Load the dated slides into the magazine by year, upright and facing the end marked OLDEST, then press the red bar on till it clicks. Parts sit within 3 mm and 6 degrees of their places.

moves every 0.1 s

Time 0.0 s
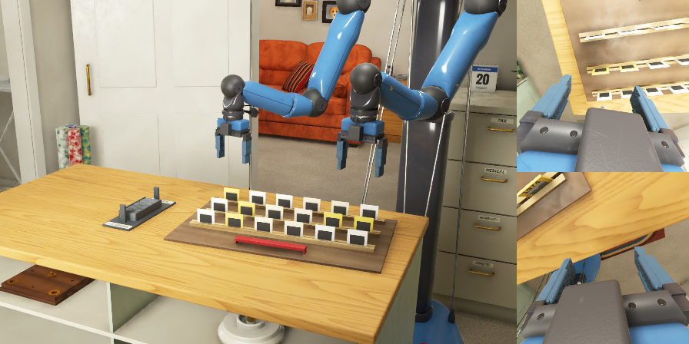C517 R480631703500600500420500560094e546592744 L564609603500600500420500559094e619575656

hold
B502498505
B508492518
B515485534
B522478548
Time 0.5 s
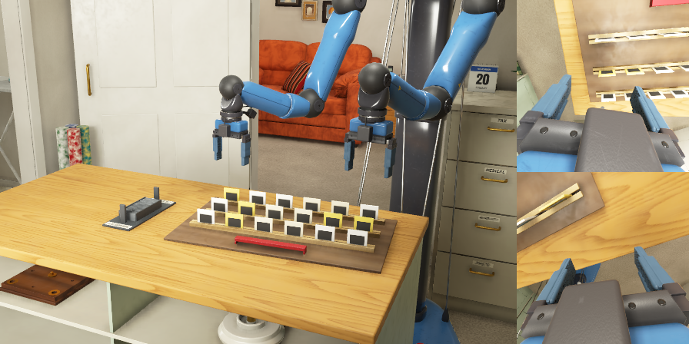C517 R478630691500600500415500553094e542592738 L570609598500600500415500553094e620575655

L496502498 B526474558
B528473563
B527474561
B524477555
B519482543
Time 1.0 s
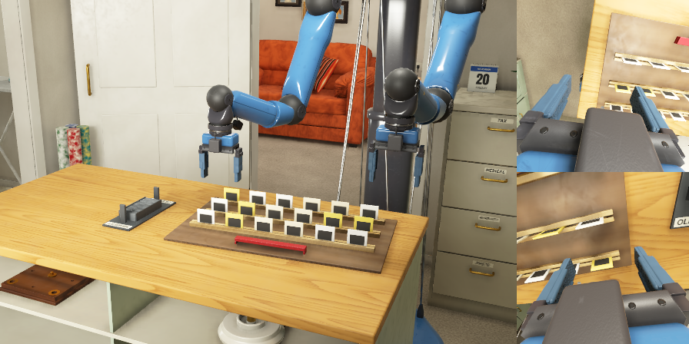C517 R474632653500600500406500534094e526592714 L583610583500600500406500533094e621575650

R503497502 B512489528
hold
hold
hold
hold
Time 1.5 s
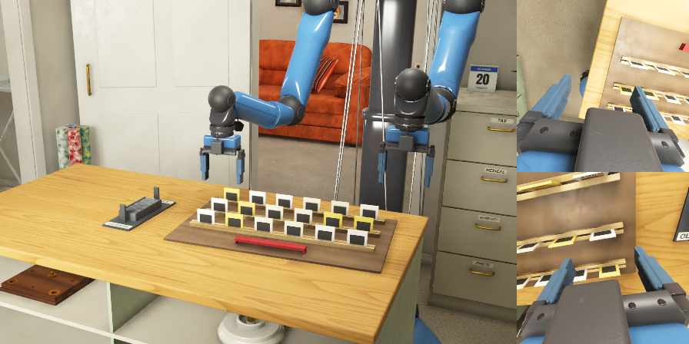C517 R475631648500600500405500530094e524592708 L587609581500600500405500530094e622575649

hold
hold
hold
hold
hold
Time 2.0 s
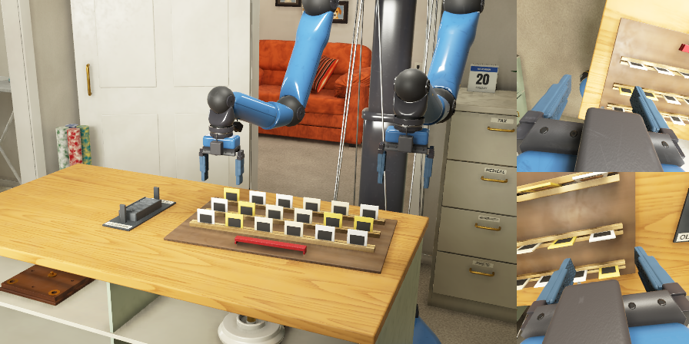C517 R475631648500600500405500531094e524592708 L586610581500600500405500530094e622575649

R502499501500500500468 L502499501
R506500500499499500500 L506500500499499501500
R512502498498498501500 L513502499498498501500
R523503496497496501500 L526504499496497502500
R535502496496494501500 L538505500494495503500
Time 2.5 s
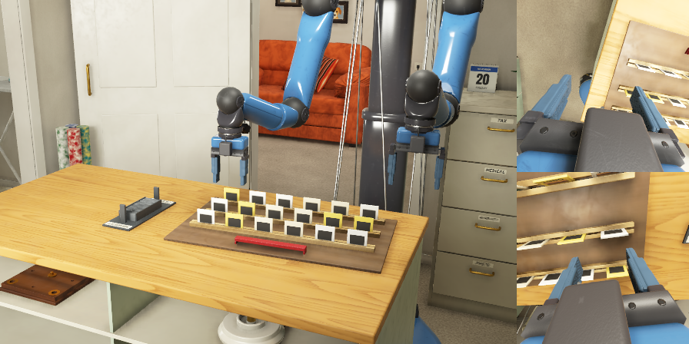C517 R480632647499600497404500527070e528593710 L592610581498600497404499528094e626579651

R544501498495492502500 L547504503492494503500
R549499500494491502500 L551503507492494503500
R551499503494491501500 L551501512491493502500
R549500506494491500500 L550498515491493502500
R544500508494491500500 L548496519491493501500
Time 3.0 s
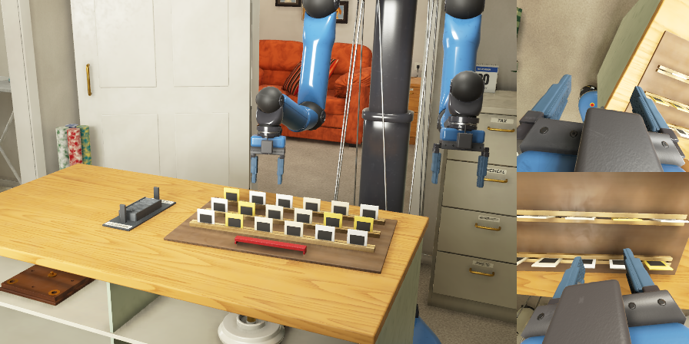C517 R509632648498599485400499509062e542599724 L622611587494597478401497515094e641591666

R538500509495493500500 L546494521491493501500
R527500507496495499500 L544491525491493500500
R516500505498497499500 L543489528491493500500
R507500502 L540487530492493500500
L536485532492493499500
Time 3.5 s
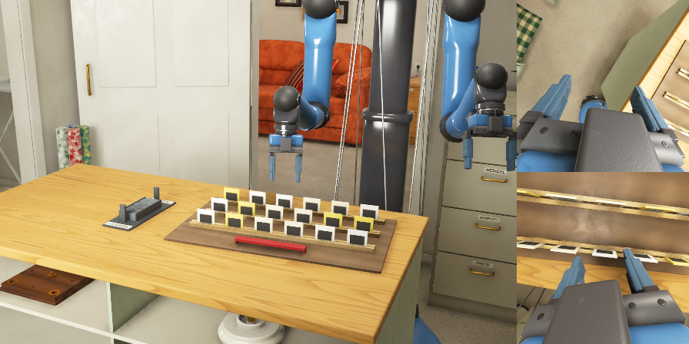C517 R519632651499598480400500503062e547600733 L644606600497593463400498503094e650598687

L531484531492494498500
L526485529493495498500
R500500500500499500500 L518489521496496499500
L510493513498497499500
L504497506
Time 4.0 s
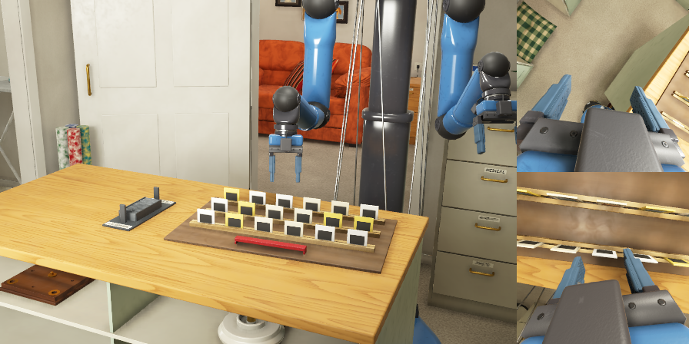C517 R519632651499598480400500502062e547600733 L656599614502588453400500495094e651600702

hold
L500500499500500500500
hold
R500499500
R499498494499502500500
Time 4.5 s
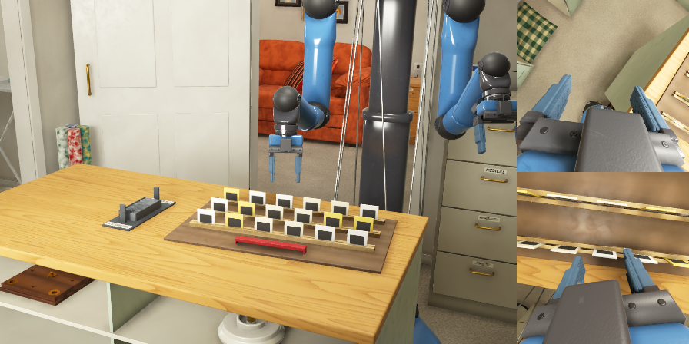C517 R519632651499598480400500503062e547600733 L656599614503588452400500494094e651600702

R499496486498503501500
R499492473496505502500
R499489462495507502500
R500485453494509502500
R502481449493509502500
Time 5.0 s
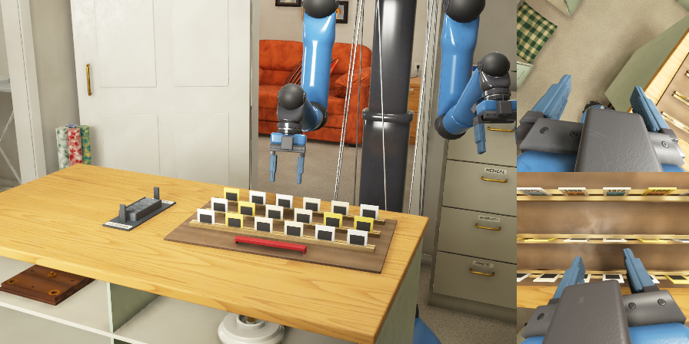C517 R519627634494596474401498514062e544598722 L656599614503588452400500494094e651600702

R505478450492509502500
R508477451491509501500
R509477456491508501500
R509479462493507500500
R507484473495504500500
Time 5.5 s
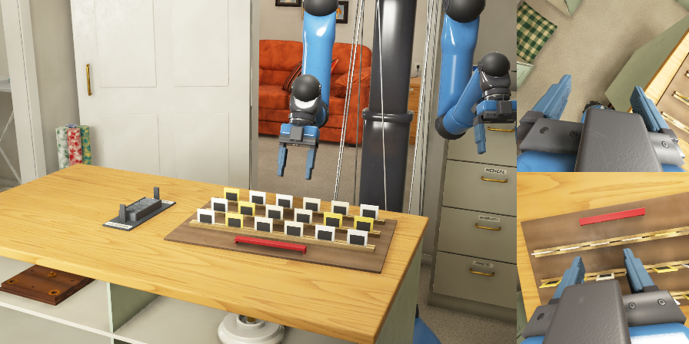C517 R523615609487591462405499530062e543593704 L656599614503588452400500494094e651600702

R505490484496502500500
R502495493
hold
R500500501
hold
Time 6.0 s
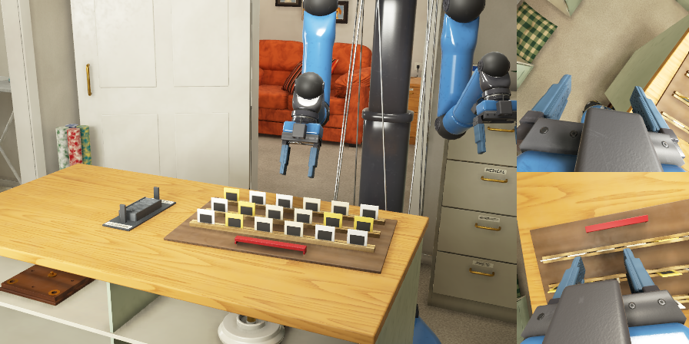C517 R525613604486590459405500531062e543592701 L656599614503588452400500494094e651600702

hold
R500504500e500504500 L500504500e500504501
R500511500e500511500 L500512500e500512501
R500519500e500518500 L500519500e500518501
R500524500e500521501 L500524500e500520503
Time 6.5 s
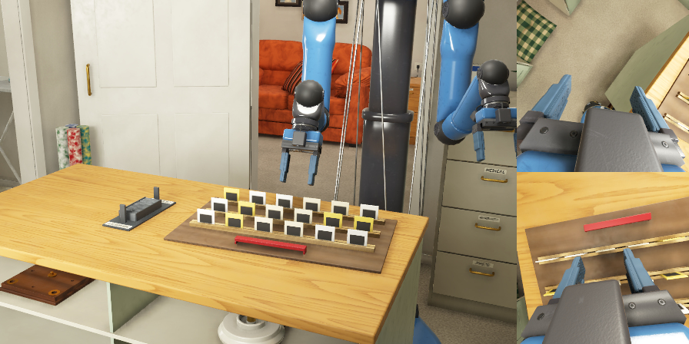C517 R525619604486590459405500531062e543597701 L656605614503588452400500494094e651604703

R500525500e500521502 L500525500e500520504
R500521500e500520501 L500521500e500520502
R500519501e500520500 L500519501e500520501
R500519500e500520500 L500519501e500520500
R500518500e500520499 L500519500e500520499
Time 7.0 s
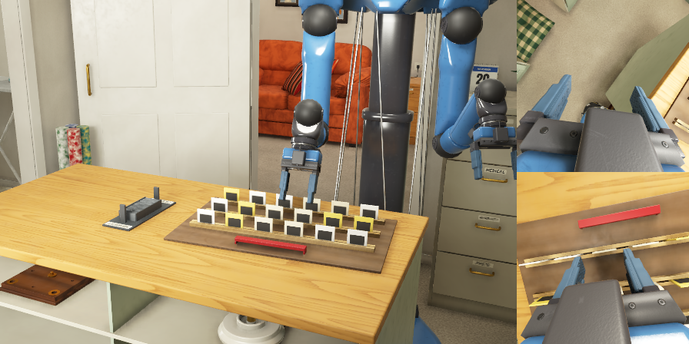C517 R525631604486590459405500531062e543608702 L656617614503588452400500494094e651615704

R500518500e500520499 L500519500e500520499
R500516500e500520498 L500516500e500520497
R500510500e500516497 L500510500e500517494
hold
hold
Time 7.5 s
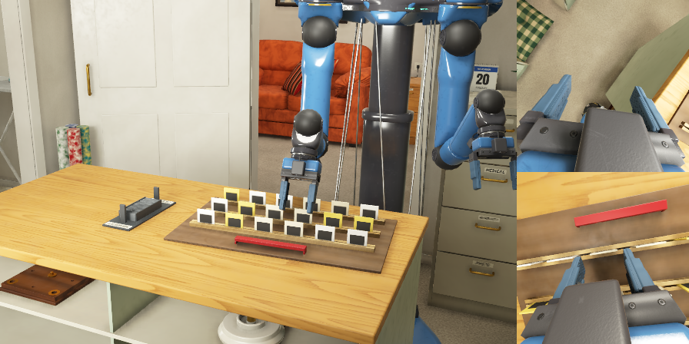C517 R525637604486590459405500531062e543617701 L656623614503588452400500494094e651624702

hold
R500501501
hold
R500503500
R499507500
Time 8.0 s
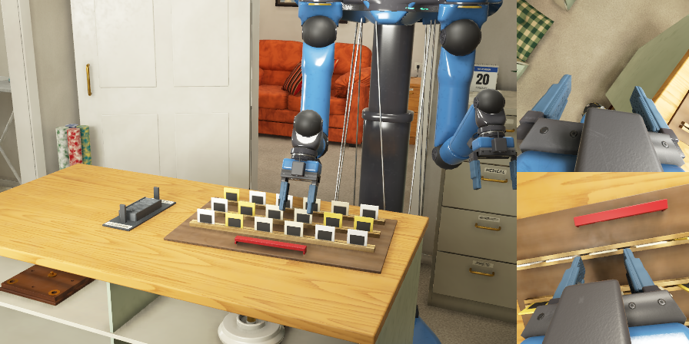C517 R525638604486590459405500531062e543617701 L656623614503588452400500494094e651624702

R499513500500501500500
R500519500
R500520500
R500515501
R500509501
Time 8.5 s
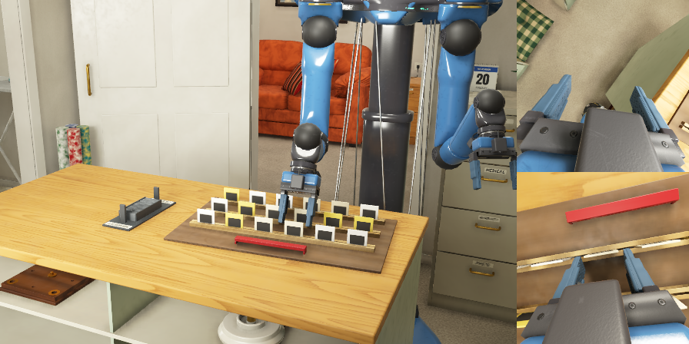C517 R524646605486590459405500532062e543618704 L656623614503588452400500494094e651624702

hold
hold
R500500500
hold
R500500500500500500483
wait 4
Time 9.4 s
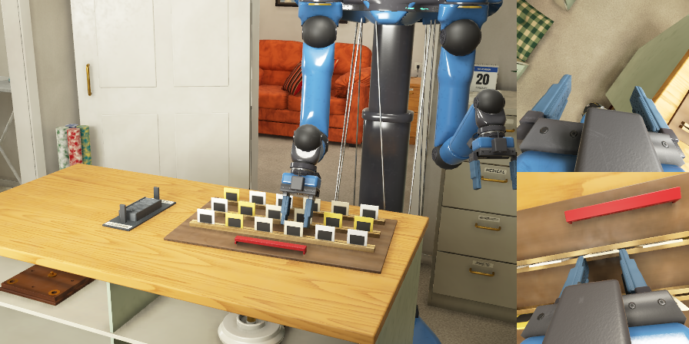C517 R524647604486590459405500532049e543618704 L656623614503588452400500494094e651624702

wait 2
R500500500500500500495
R500499500
hold
R500495500
R500489500
R499480501
R496469501
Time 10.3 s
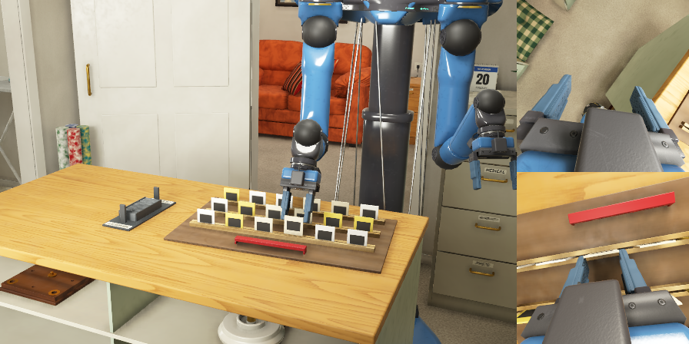C517 R524643604486590459405500532049e543617703 L656623614503588452400500494094e651624702

R487467504
R473476508
R460488512
R452495515500501499500
R450499516500501498500
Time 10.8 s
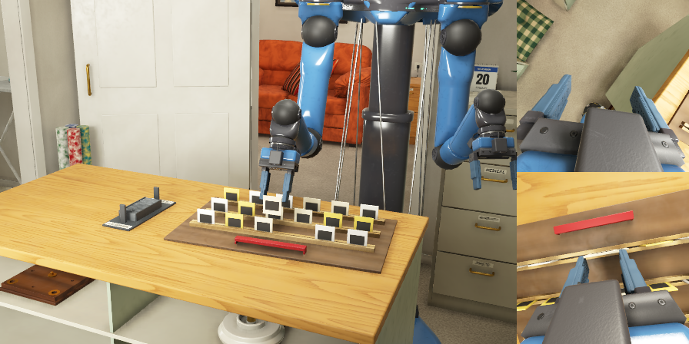C517 R508631609487590459405501533049e537616701 L656623614503588452400500494094e651624702

R449500515499501498500
R449500515499502499500
R450499515499502499500
R450499516499502498500
R449500516500502498500
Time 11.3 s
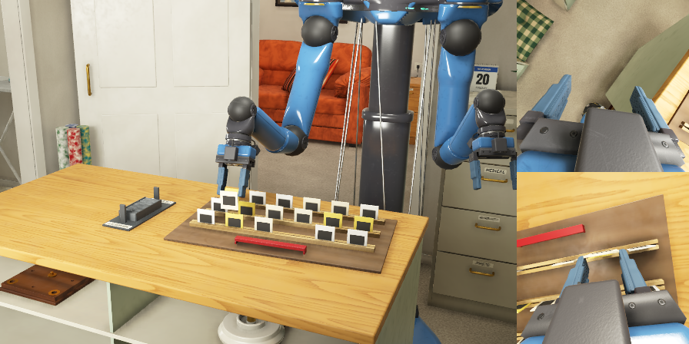C517 R480631617489590458406505535049e525614702 L656623614503588452400500494094e651624702

R449500515500502498500
R449500515499502498500
R450500516499502498500
R450499516499502498500
R449499516499502498500
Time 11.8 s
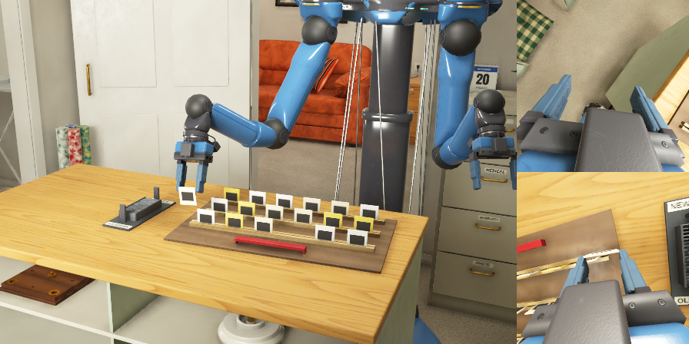C517 R451631626492590457408510538049e510608702 L656623614503588452400500494094e651624702

R449499516499502499500
R450499515499502499500
R450499515
R451499515
R455500514
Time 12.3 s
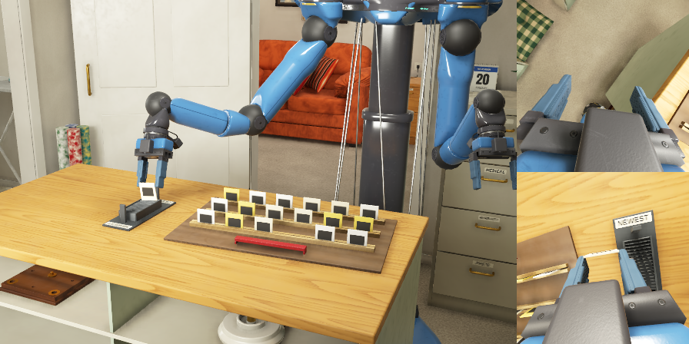C517 R423631634493589456409513540049e493597702 L656623614503588452400500494094e651624702

R464501511499501500500
R478504507
R490505504
R497503502
hold
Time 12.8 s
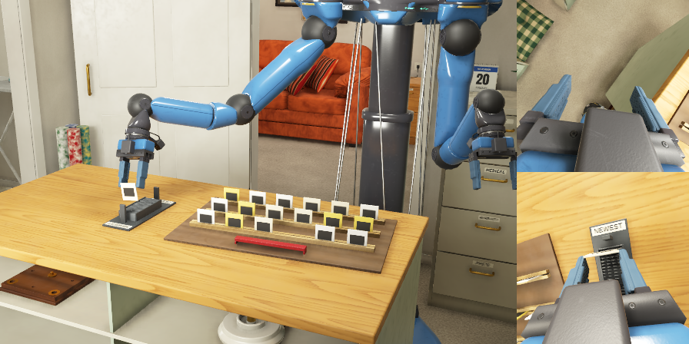C517 R412633637493589455410513540049e486590702 L656623614503588452400500494094e651624702

hold
hold
R499505499
R497511499500499500500
R496514500
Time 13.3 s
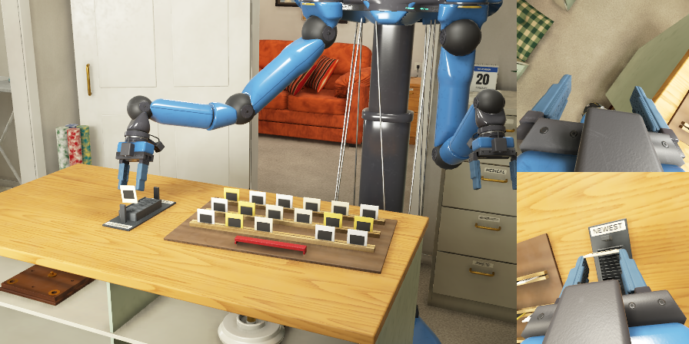C517 R412635637493589455409513540049e485589702 L656623614503588452400500494094e651624702

R496514501
R497514502
R497514502501500501500
R500513500503500505500
R503512498504500509500
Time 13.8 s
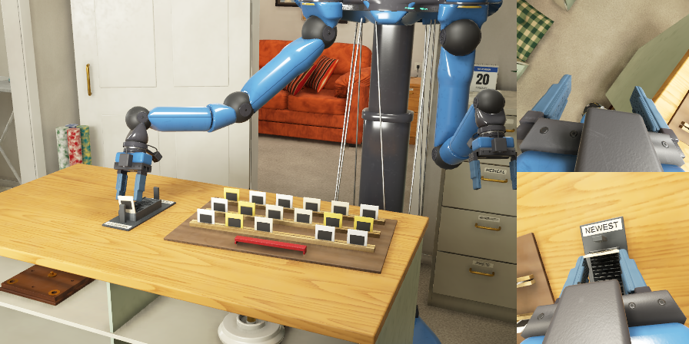C517 R410643637491590457409510540049e485589702 L656623614503588452400500494094e651624702

R503511499503501508500
R502509500502501505500
R501505500501500503500
hold
hold
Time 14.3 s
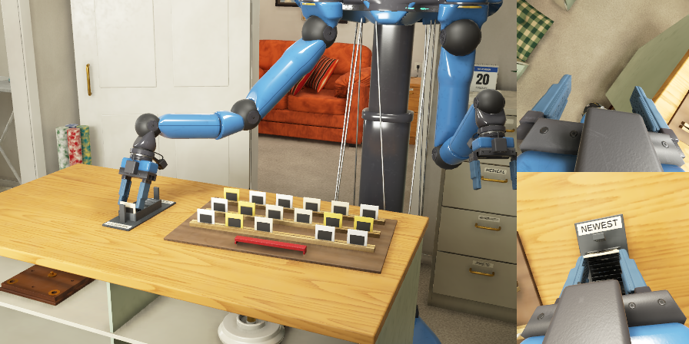C517 R411647637482590460409500541049e490594702 L656623614503588452400500494094e651624702

R500500500500500499513
hold
hold
hold
hold
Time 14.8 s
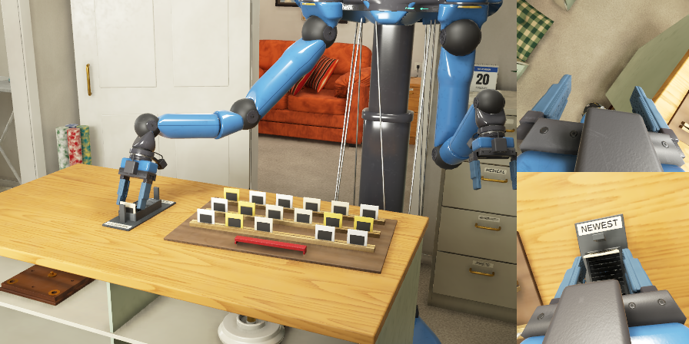C517 R411647637483590460409500541062e490593702 L656623614503588452400500494094e651624702

hold
R500498500
R500494500
R500488500
R502479500
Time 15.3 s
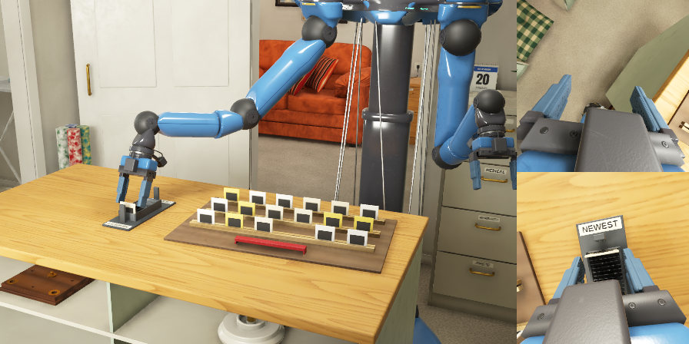C517 R411645637483590460409500541062e490593702 L656623614503588452400500494094e651624702

R507474498
R519481495
R532492491500499500500
R542498488500498500500
R547499487500498500500
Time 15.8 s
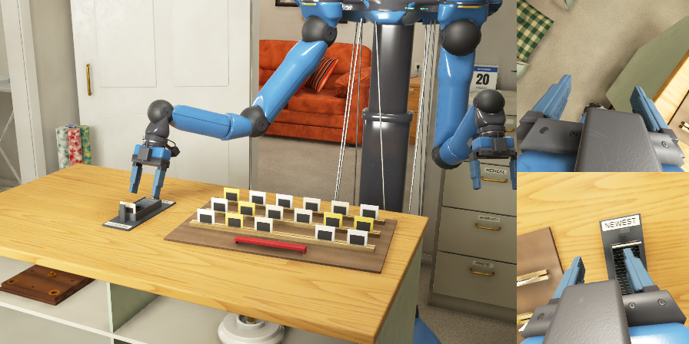C517 R424637634483590460408500539062e498601702 L656623614503588452400500494094e651624702

R549500486500498500500
R550501486500497500500
R549501487
R549500487500497499500
R549500486500497499500
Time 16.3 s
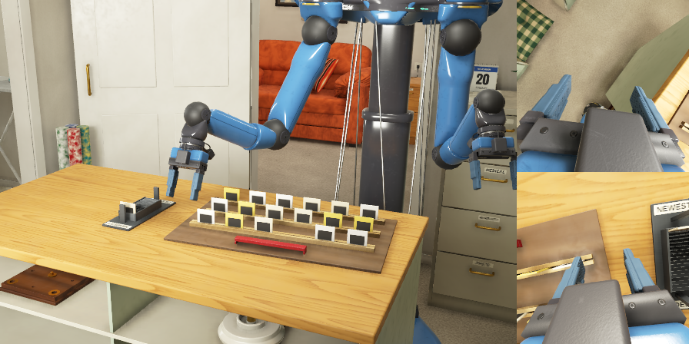C517 R448637627484590459407500536062e514611703 L656623614503588452400500494094e651624702

R549501486500497500500
R549501486
R548501487500498499500
R544502488
R538502490
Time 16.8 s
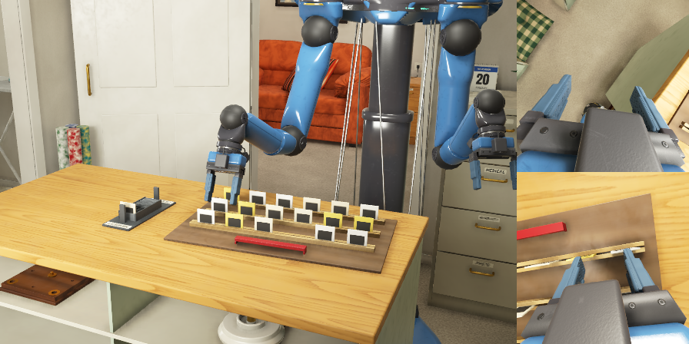C517 R475637620486590459405500532062e527616705 L656623614503588452400500494094e651624702

R526502493
R515502495
R507502498
R502500500
hold
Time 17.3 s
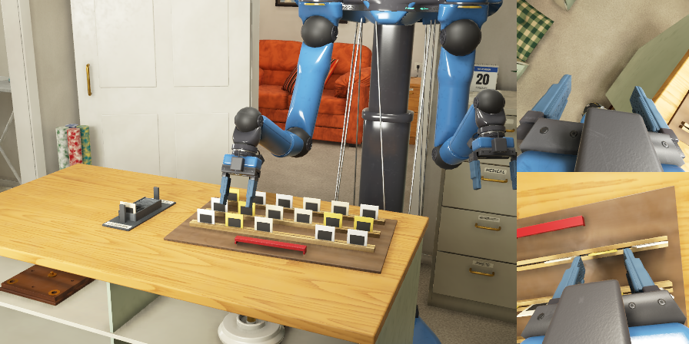C517 R486638617486590459405500532062e530617706 L656623614503588452400500494094e651624702

hold
R500504500
R500509500
R500514500
R500517500
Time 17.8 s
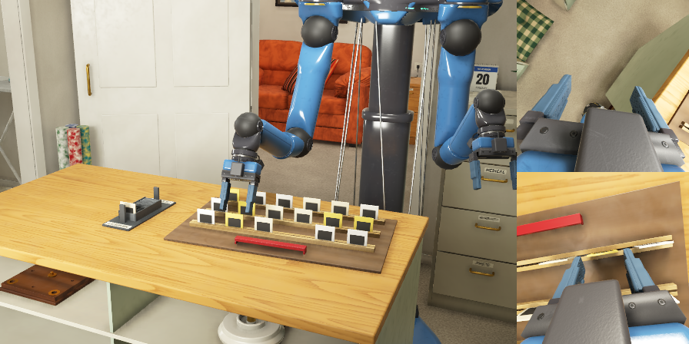C517 R486643617487590459405500532062e531617707 L656623614503588452400500494094e651624702

R500515500
R500510501
hold
hold
R500500500
hold
